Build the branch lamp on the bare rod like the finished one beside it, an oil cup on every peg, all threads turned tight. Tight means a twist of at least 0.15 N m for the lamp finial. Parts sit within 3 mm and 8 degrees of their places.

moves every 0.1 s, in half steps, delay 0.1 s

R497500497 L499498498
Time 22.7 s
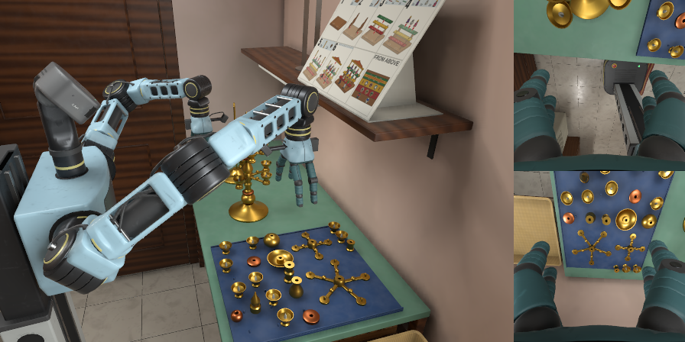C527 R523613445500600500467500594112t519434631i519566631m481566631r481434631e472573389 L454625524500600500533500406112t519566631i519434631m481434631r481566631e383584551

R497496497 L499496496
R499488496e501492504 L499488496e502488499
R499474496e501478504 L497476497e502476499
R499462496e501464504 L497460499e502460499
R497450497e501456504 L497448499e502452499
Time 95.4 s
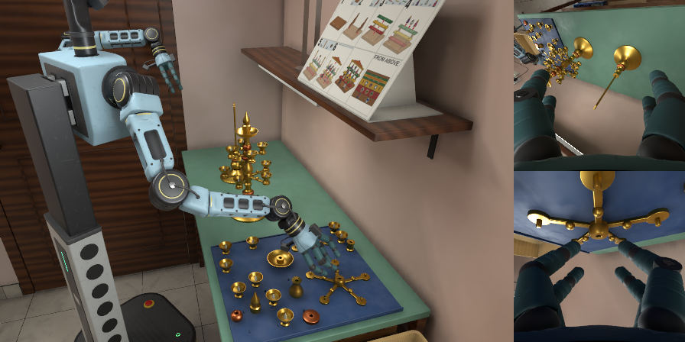C527 R551679450569568474535500594043t519471631i519529631m481528631r481472631e443616447 L411593630541581457492550586112t519566631i519434631m481434631r481566631e315551632

R528524488
R534530488
R534532488
R530530489
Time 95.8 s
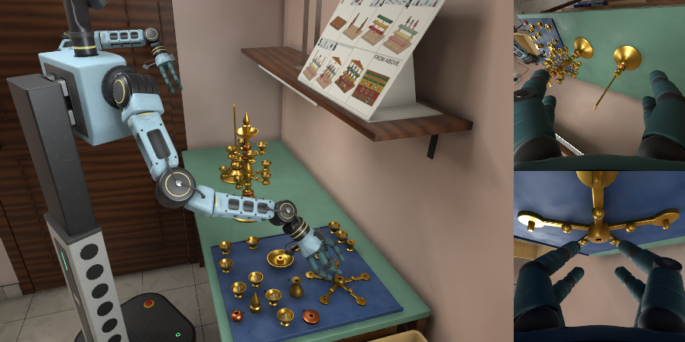C527 R554682449569568474535500594043t519471631i519529631m481528631r481472631e447616450 L411593630541581457492550586112t519566631i519434631m481434631r481566631e315551632

R522522490
R514516493
R507508495
hold
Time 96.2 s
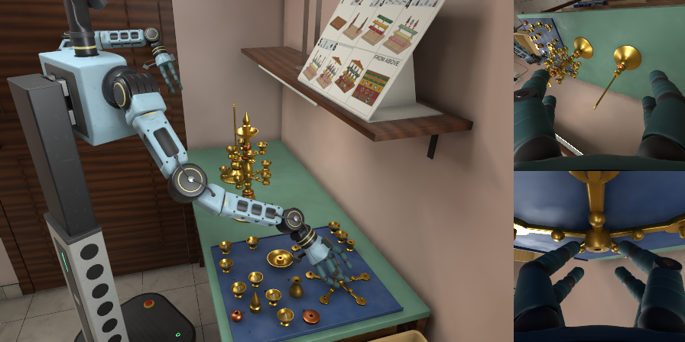C527 R560687447569568474535500594043t519471631i519529631m481528631r481472631e453616455 L411593630541581457492550586112t519566631i519434631m481434631r481566631e315551632

hold
hold
R499500498500498500500t500506500i500494500m500495500r500505500
Rt500512500i500488500m500489500r500511500
R499500498500496500500t500512500i500488500m500489500
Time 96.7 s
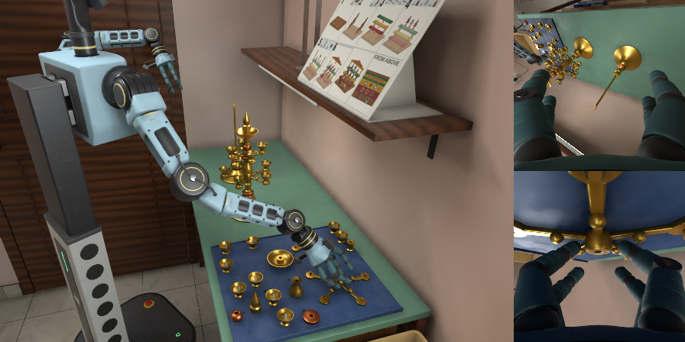C527 R560688447569568475535500594041t519472631i519529631m481528631r481472631e454616456 L411593630541581457492550586112t519566631i519434631m481434631r481566631e315551632

hold
R498500501500496500500t500504498i500492497m500494498r500506498
R498500501500496500500t500512494i500479491m500484493r500516493
Rt500519491i500469484m500475487r500525487
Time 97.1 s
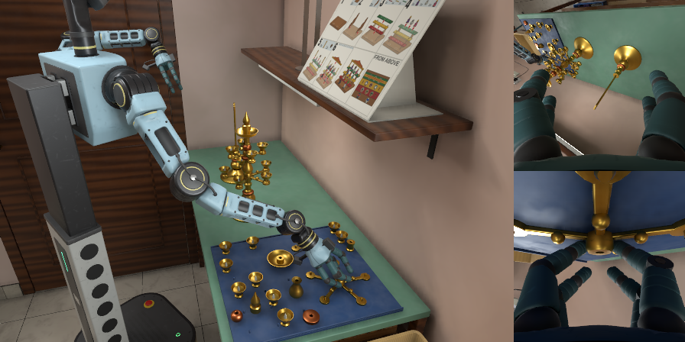C527 R560688447569568476533500594027t519479632i519522632m481517630r481482630e454615456 L411593630541581457492550586112t519566631i519434631m481434631r481566631e315551632

R497498499500496500500
Rt500522492i500468485m500484492r500516492
hold
hold
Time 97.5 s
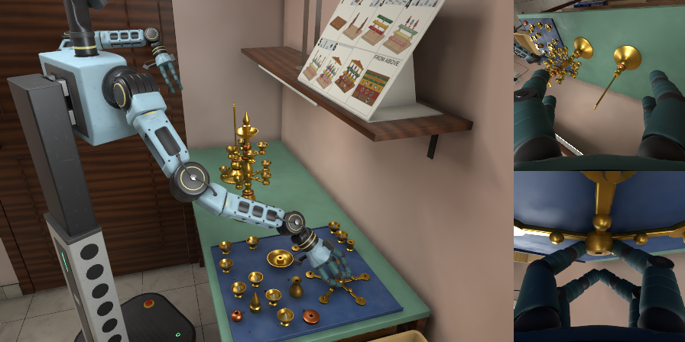C527 R560688447570568478531500595024t519480630i519520631m481505625r481494625e454615455 L411593630541581457492550586112t519566631i519434631m481434631r481566631e315551632

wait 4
Ri500467484
hold
R498496501
hold
hold
hold
R497476499
R494452502
